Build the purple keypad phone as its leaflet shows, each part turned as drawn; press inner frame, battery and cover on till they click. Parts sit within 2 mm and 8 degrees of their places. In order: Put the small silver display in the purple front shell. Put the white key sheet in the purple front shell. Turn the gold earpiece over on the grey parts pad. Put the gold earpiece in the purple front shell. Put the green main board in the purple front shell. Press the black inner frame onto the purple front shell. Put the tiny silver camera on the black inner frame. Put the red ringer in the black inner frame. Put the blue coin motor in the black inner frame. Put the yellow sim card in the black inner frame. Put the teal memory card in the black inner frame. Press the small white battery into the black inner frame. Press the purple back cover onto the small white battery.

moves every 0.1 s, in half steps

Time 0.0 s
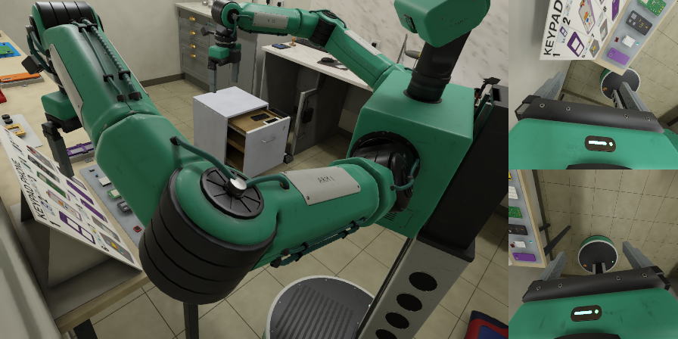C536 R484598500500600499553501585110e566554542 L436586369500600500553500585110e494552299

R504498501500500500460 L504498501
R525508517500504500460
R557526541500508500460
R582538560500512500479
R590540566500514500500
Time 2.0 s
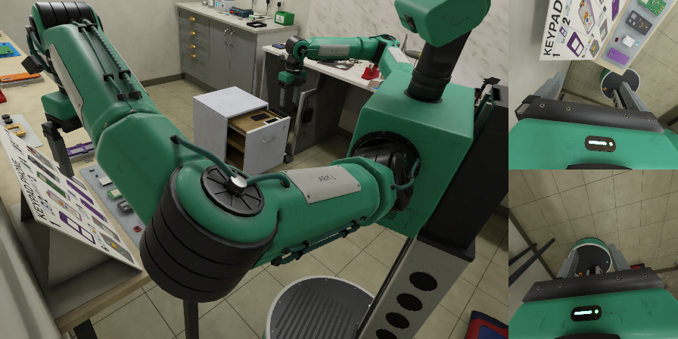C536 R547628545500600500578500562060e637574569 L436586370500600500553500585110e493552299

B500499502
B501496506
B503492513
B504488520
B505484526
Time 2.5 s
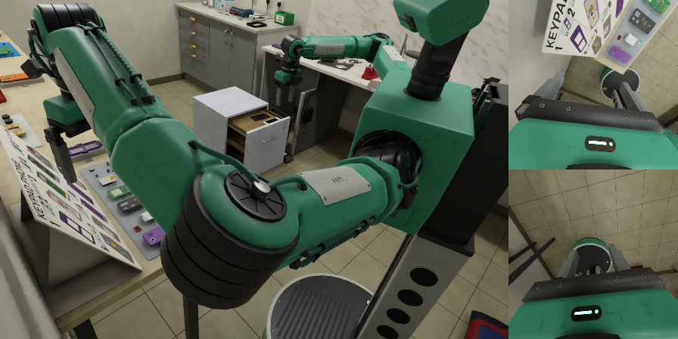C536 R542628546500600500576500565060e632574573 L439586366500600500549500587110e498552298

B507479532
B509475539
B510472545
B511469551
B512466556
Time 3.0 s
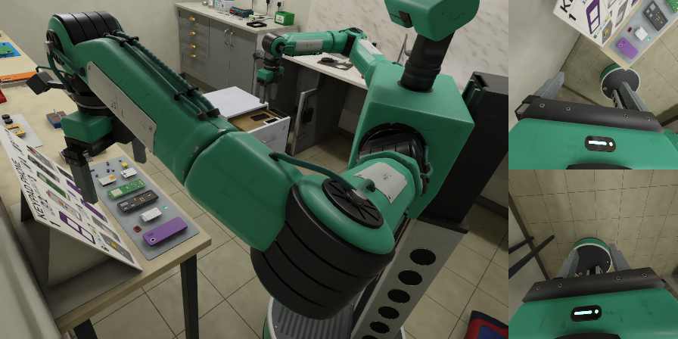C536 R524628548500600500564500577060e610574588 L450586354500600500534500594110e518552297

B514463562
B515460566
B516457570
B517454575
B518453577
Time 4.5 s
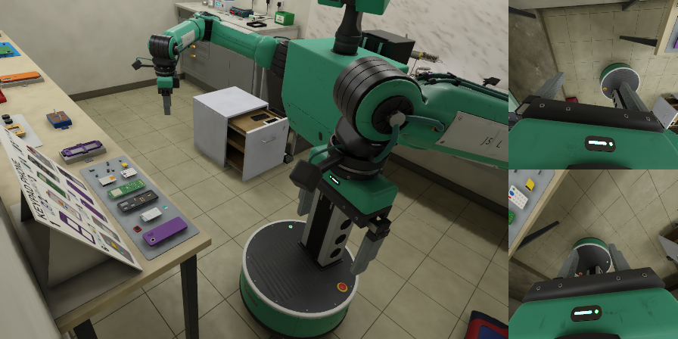C536 R432628508500600500481500598060e457574600 L536585328500600500449500586110e622552343

B519450582
B518453578
B517454576
R503498500 B517456572
B516458569
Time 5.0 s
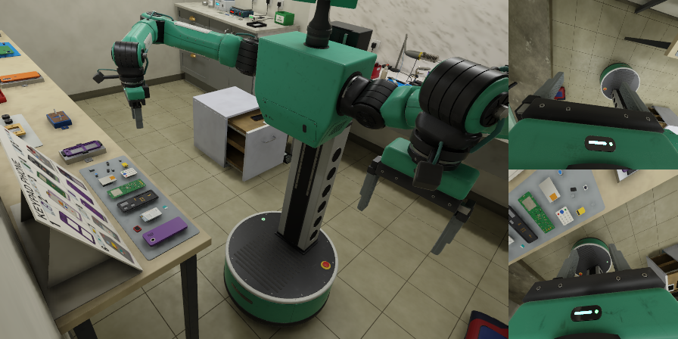C536 R414628481500600500455500589060e412574576 L564585337500600500427500568110e643552376

B515461564
B513463560
B512466555
B510471548
B509474543
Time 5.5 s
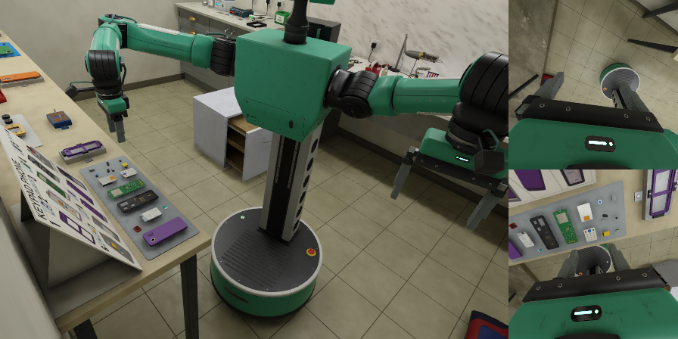C536 R406628458500600500438500578060e384574549 L582585348500600500415500552110e652552403

B508478536
B507481531
B505485524
B503489517
B502493511
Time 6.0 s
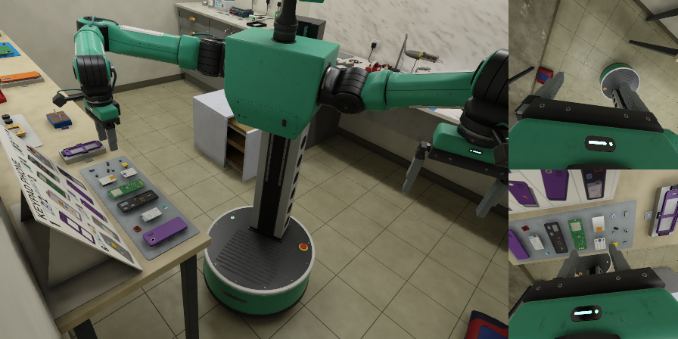C536 R404628448500600500431500572060e372574535 L589585354500600500410500544110e654552417

hold
hold
R502500501
R502512501
R500530503500500500482
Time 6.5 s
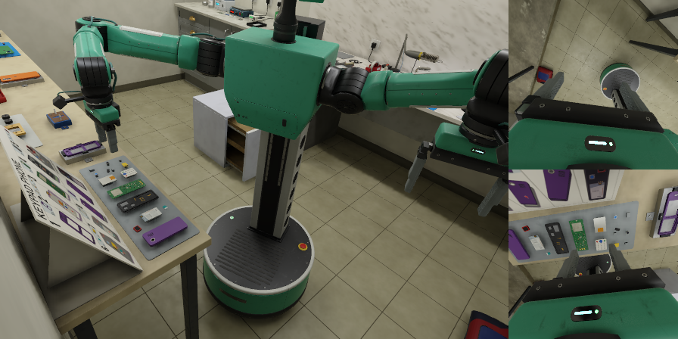C536 R404630447500600500430500572060e371574533 L590585354500600500410500544110e654552418

R497558508
R495582514500502500500
R491590518498504499500
R490582523498504499500
R491570521498504499500e499520514
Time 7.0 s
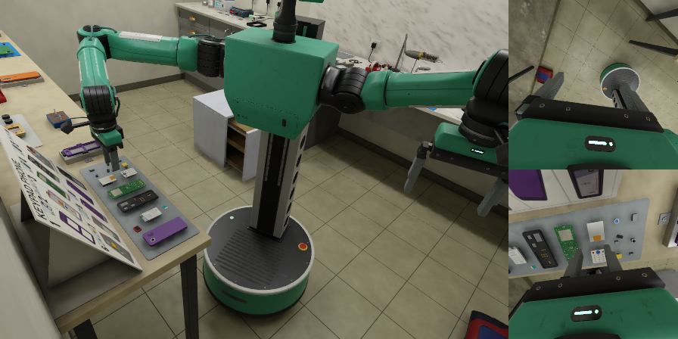C536 R402650451501600500432500573042e371582536 L590585354500600500410500544110e654552418

R494560518e501514506
R496542512500502500500e499508504
R498522506
R500508503
hold
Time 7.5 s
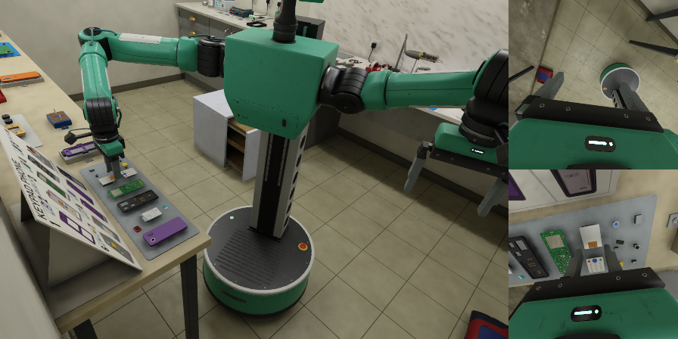C536 R402659453501600500433500574042e371584538 L590585354500600500410500544110e654552418

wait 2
R499498502
R499500502
R499506502
R499512502
R499514502
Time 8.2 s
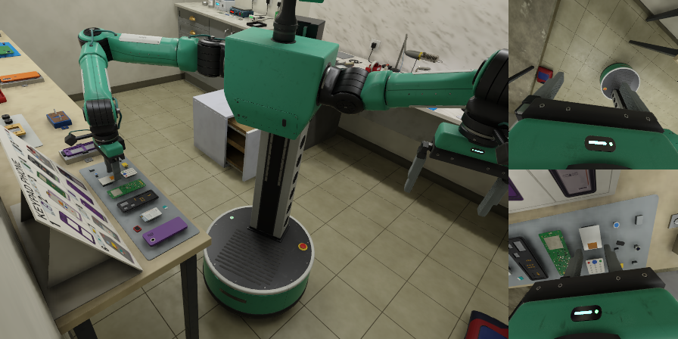C536 R401660453501600500433500574042e371584538 L590585354500600500410500544110e654552418

R500512503
R500512503
R500510503
hold
hold
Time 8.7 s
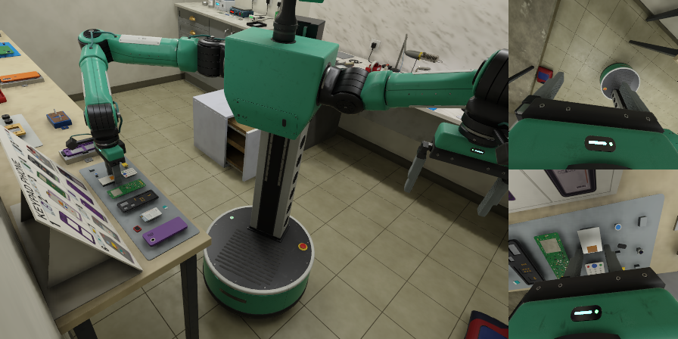C536 R401663453501600500433500574042e371585537 L590585354500600500410500544110e654552418

R500500500
hold
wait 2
R500500503498500499500
hold
R500500503
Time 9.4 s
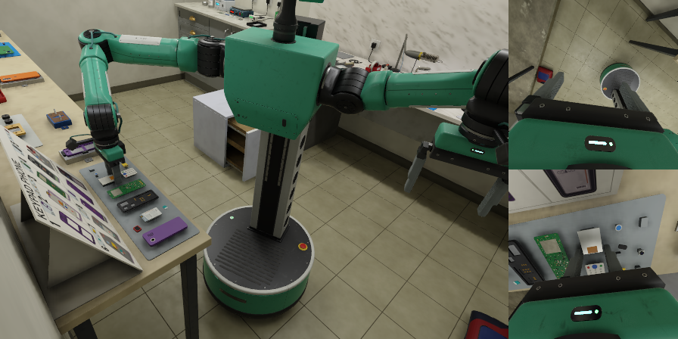C536 R401664453501600499433501574042e371585537 L590585354500600500410500544110e654552418

R502502501
hold
hold
hold
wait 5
R499494502
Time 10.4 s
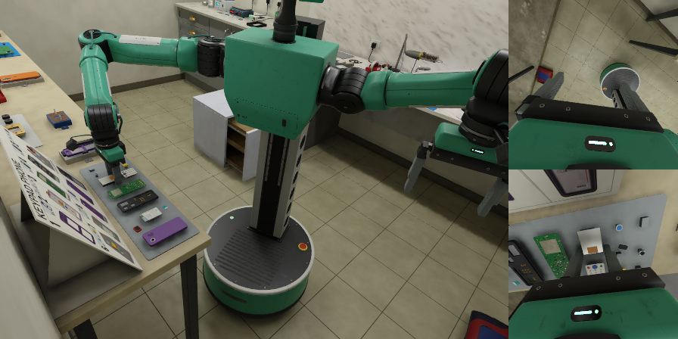C536 R402664453501600500433501574042e371585537 L590585354500600500410500544110e654552418

R499490502
R500488500
R502490501
R502492501
hold
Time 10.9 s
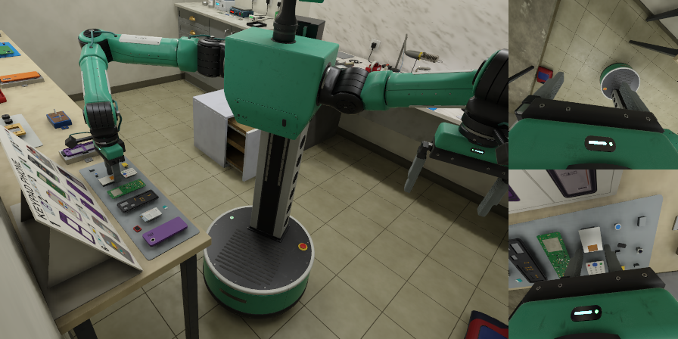C536 R401662452501600499433501574042e371585538 L590585354500600500410500544110e654552418

hold
R500500503500500500495
hold
hold
hold
R500498503500500500492
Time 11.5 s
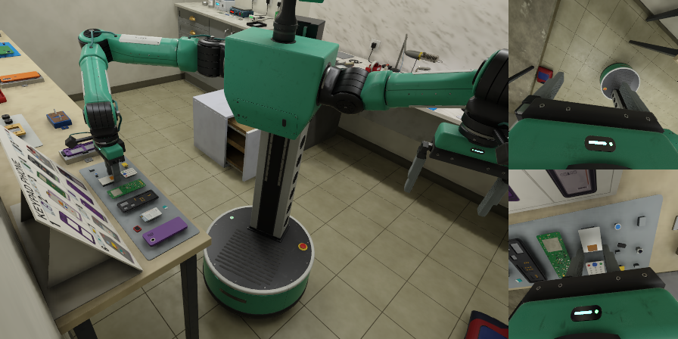C536 R401662452501600499433501574037e371585538 L590585354500600500410500544110e654552418

hold
hold
R500498500
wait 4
R500498503
R502498504
hold
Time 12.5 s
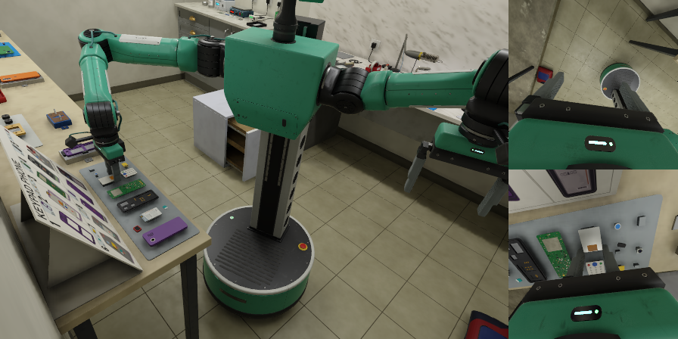C536 R402662453501600500433501574035e371585538 L590585354500600500410500544110e654552418

R500498503
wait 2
R500484503
R499468504
R486452515501500498500
R474448528502500497500
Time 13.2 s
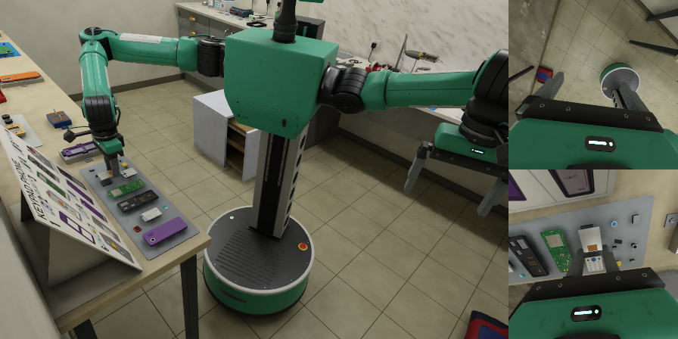C536 R400656454502600500433501574035e371584540 L590586354500600500410500544110e654552418

R456460544504500495500
R442480556505500494500
R433494562503500492500
R429498567503500492500
R429498567505500494500
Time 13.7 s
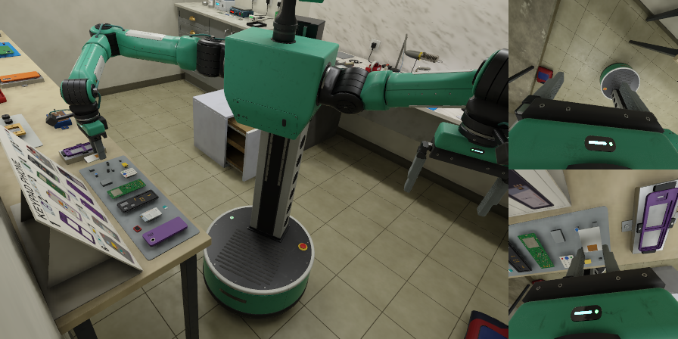C536 R385651468508600503433503574035e373584558 L590585354500600500410500544110e654552418

R429498567505500494500
R430500565505500494500
R437500563505500494500
R447504553504500495500
R460510540504500495500
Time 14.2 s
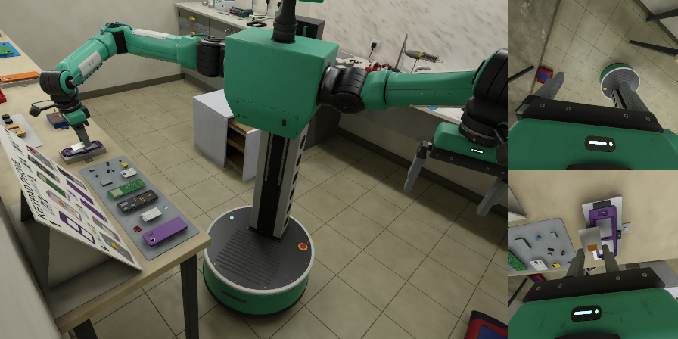C536 R368651484514599506433505574035e377585571 L590585354500600500410500544110e654552418

R475512523
R488512513501500498500
hold
hold
R502498501
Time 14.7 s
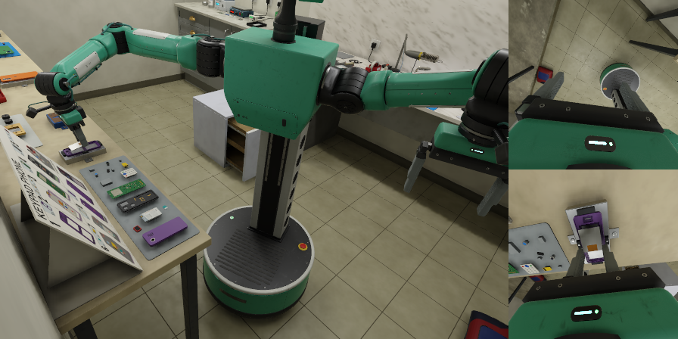C536 R364654487515599507433505574035e378586572 L590585354500600500410500544110e654552418

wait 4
R503498500
hold
hold
hold
R500502500501498498500
R500506500
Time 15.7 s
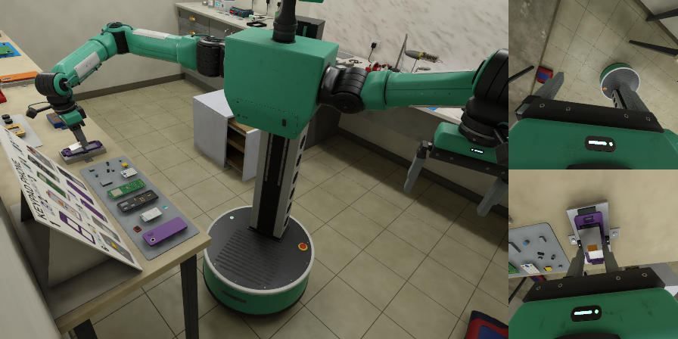C536 R365654487516598508433505574035e378586571 L590585354500600500410500544110e654552418

R499508502
R500508503
R500506503
R502504501
R502502501
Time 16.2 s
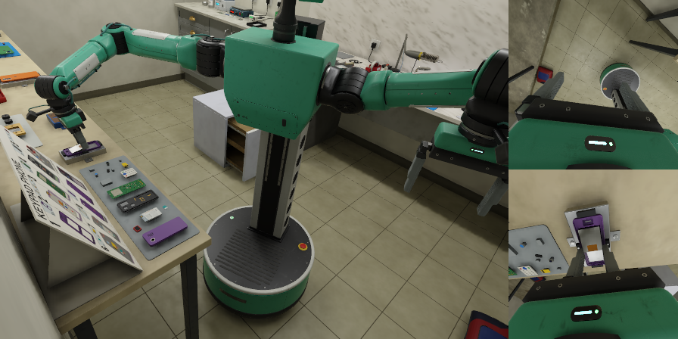C536 R364656487516598508433505574035e377586571 L590585354500600500410500544110e654552418

R500502500
R499500502
R498500503
R498500503
hold
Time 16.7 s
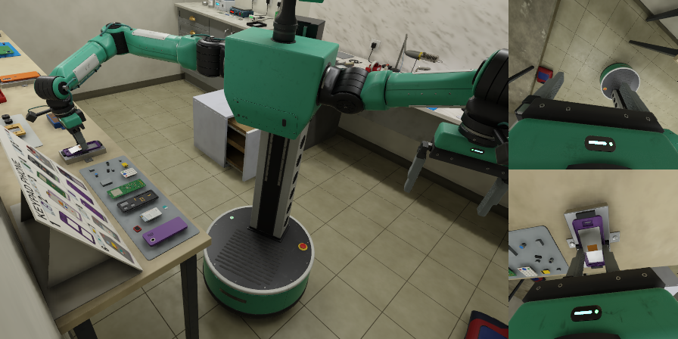C536 R364656487516598508433505574035e377586571 L590585354500600500410500544110e654552418

hold
hold
hold
R502498501500500500510
R502498501500500500503
R502496501
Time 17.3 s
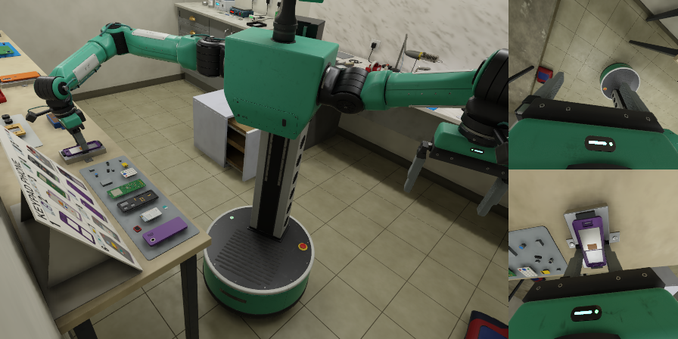C536 R364657487516598508433505574038e377586571 L590585354500600500410500544110e654552418

R500492503
R500488503
R502486501
R500486500
R500490500
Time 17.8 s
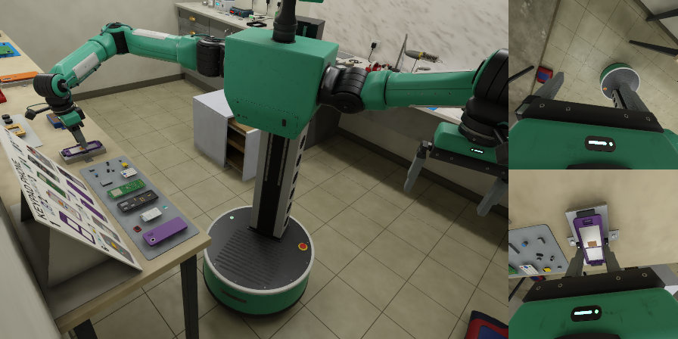C536 R364654487516598508433505574038e377586571 L590585354500600500410500544110e654552418

R502492501500500500506
hold
hold
hold
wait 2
R502486501
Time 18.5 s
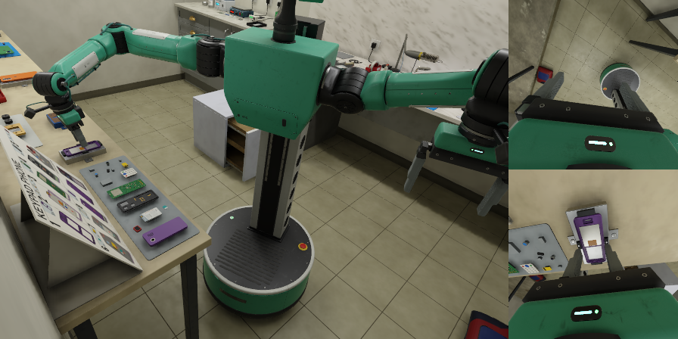C536 R364653487516598508433505574044e377586571 L590585354500600500410500544110e654552418

R504476501
R518480493499500502500
R538492483498500503500
R563498473496500505500
R581498466495500506500
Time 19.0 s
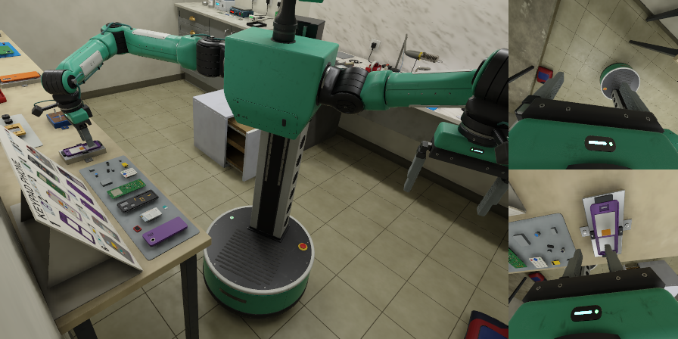C536 R373650482513599506433504574044e377585570 L590585354500600500410500544110e654552418

R590498461497502508500
R597498458497502508500e486492459 Le497498498
R600498455495500506500e485488451
R597498455494500508500
R597500458495500506500
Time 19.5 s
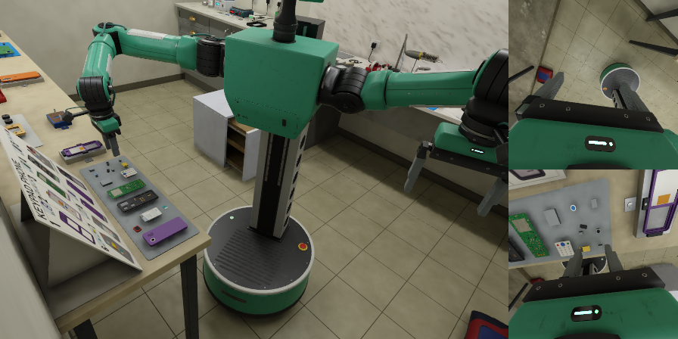C536 R399650471506600503433502574044e374584560 L590585354500600500410500544110e654552418

R593502460495500506500
R575524467495500506500
R558544476495500506500
R535540487e496504459 Le495498496
R518524493497500500500e498500476
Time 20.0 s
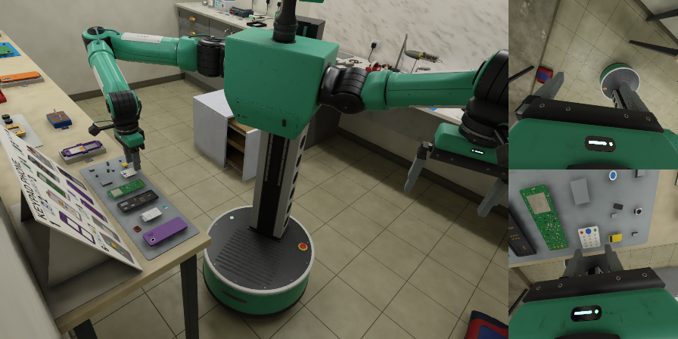C536 R414658463501600500433501574044e371585544 L590586354500600500410500544110e654552418

R506508499
hold
hold
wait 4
R499500502
hold
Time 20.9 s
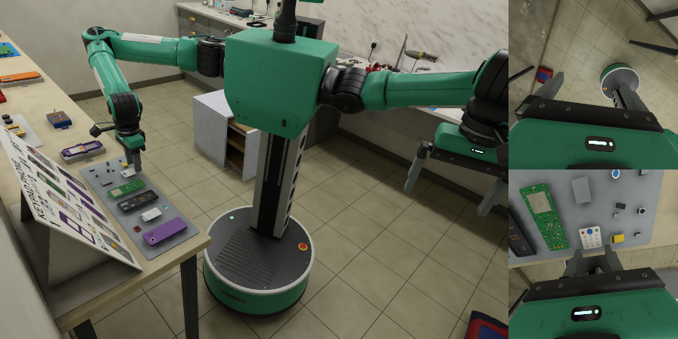C536 R414658463501600499433501574044e371585544 L590585354500600500410500544110e654552418

hold
R500498503
hold
R500502503
R503510502
R503514502
R500512503
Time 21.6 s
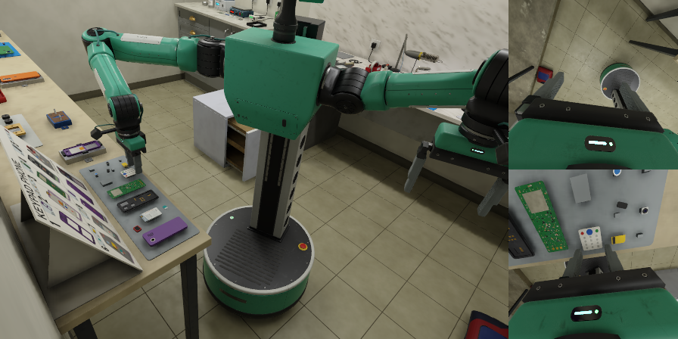C536 R415661463501600499433501574044e371585543 L590585354500600500410500544110e654552418

R499508502
R500504503
hold
hold
R500498503500500500494
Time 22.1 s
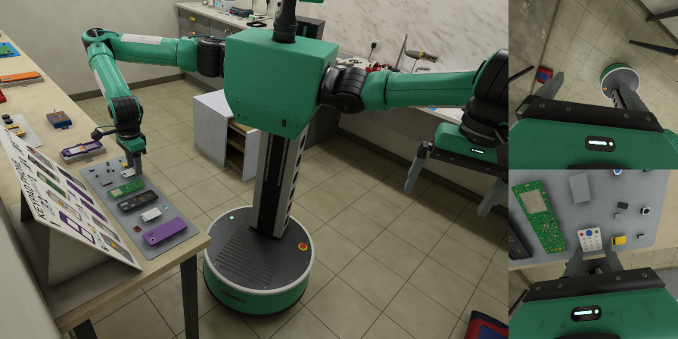C536 R414662464501600499433501574044e371586543 L590585354500600500410500544110e654552418

hold
hold
hold
R500500500500500500493
hold
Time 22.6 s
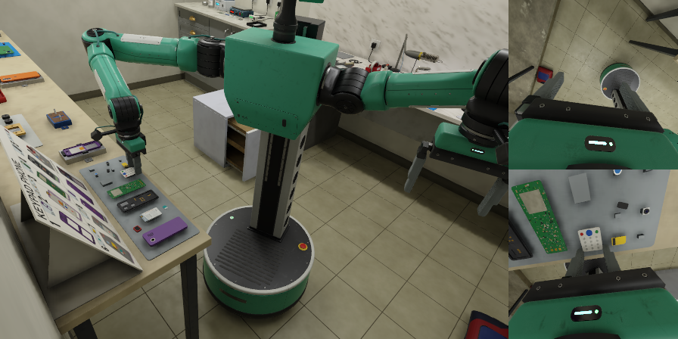C536 R414662463501600499433501574037e371586543 L590585354500600500410500544110e654552418

hold
R500498503
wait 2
R500486503
R498470503
R486452512501500498500
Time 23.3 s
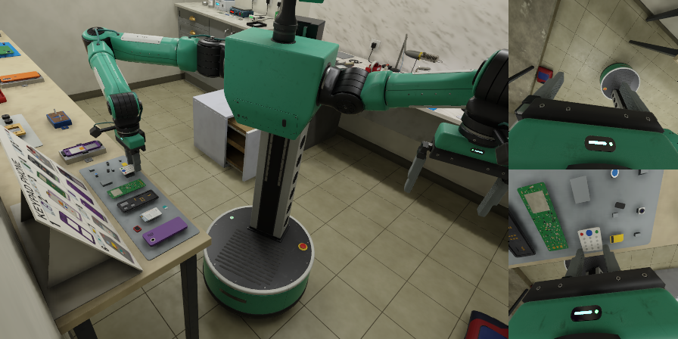C536 R414658464501600500433501574037e371585544 L590585354500600500410500544110e654552418

R469446524502500497500
R450460540504500495500
R436480552505500494500
R424494557505500494500
R420498559505500494500
